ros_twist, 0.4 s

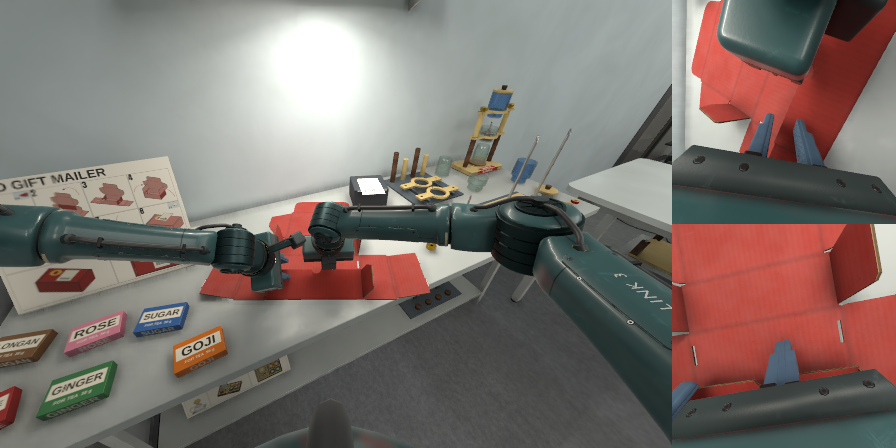R 559 9 18, 40 1 -92, 3 -100 0, 0. L 521 115 41, 56 -19 -81, -83 -16 -54, 29. Base. Camera 113 -2 476, 80 -1 -60, -2 -100 0

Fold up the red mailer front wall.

right_twist: {linear: {x: 0.000, y: 0.000, z: 0.000}, angular: {x: 0.00, y: 0.00, z: 0.00}}
right_gripper: {position: 0.000}
left_twist: {linear: {x: -0.032, y: 0.000, z: 0.068}, angular: {x: 0.00, y: 0.00, z: 0.00}}
left_gripper: {position: 0.030}
cmd_vel: {linear: {x: 0.000, y: 0.000}, angular: {z: 0.000}}
